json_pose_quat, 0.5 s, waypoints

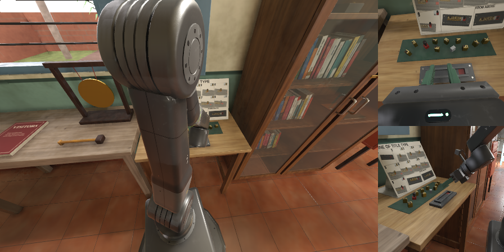R 402 -162 98, 74 -9 -67, -13 -99 0, 31. Camera -89 -21 619, 72 -18 -67, -25 -97 0
{"arm": {"position": [0.402, -0.162, 0.098], "rotation": [0.026, 0.911, -0.059, 0.406], "gripper": 0.031}}

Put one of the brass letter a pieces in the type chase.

{"arm": {"position": [0.441, -0.196, 0.083], "rotation": [0.015, 0.915, -0.051, 0.401]}}
